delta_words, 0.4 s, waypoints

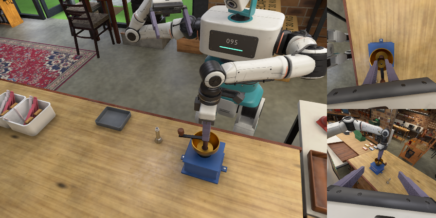R 16 403 874, 17 50 -85, -96 -9 -25, 128. L 110 620 512, 0 100 0, -26 0 -97, 28. Base. Camera 1695, -5 69 72, 100 7 0

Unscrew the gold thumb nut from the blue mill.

L right 0 tipaway 0 open 16 B500500500
